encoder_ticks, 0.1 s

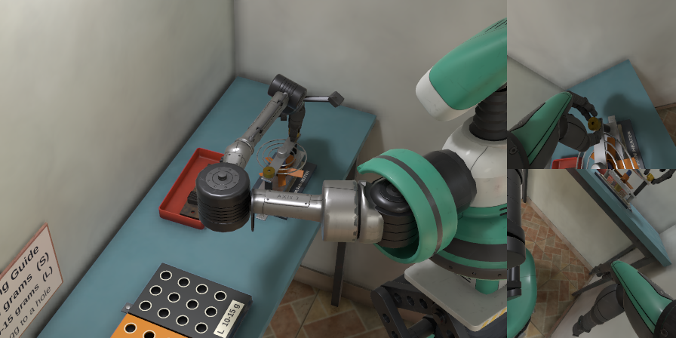R joints -41 44 3 136 43 -45 -23, 262 -200 693, 0 0 -100, 70 71 0, 96, tips 15 -12 123, 21 106 124, 4 106 125, -12 107 122, -28 104 102. L joints 97 53 -91 114 73 -55 26, 506 83 918, 0 1 -100, -75 66 0, 27, tips 14 -26 125, 24 -69 126, 7 -67 125, -10 -39 60, -21 -40 54. Torso joints 215. Base. Camera -554 938 2123, 59 -41 -70, -57 -82 0
1579,2543,2082,3599,2536,1542,1781,96,15,-12,123,21,106,124,4,106,125,-12,107,122,-28,104,102,3154,2649,1016,3350,2875,1427,2340,27,14,-26,125,24,-69,126,7,-67,125,-10,-39,60,-21,-40,54,215,0,0,2048

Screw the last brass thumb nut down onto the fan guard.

1579,2544,2083,3598,2537,1542,1781,96,15,-12,123,21,106,124,4,106,125,-13,107,122,-28,104,102,3116,2599,1054,3398,2669,1242,2740,27,14,-26,125,24,-68,126,7,-66,125,-10,-40,64,-21,-40,55,215,0,0,2048
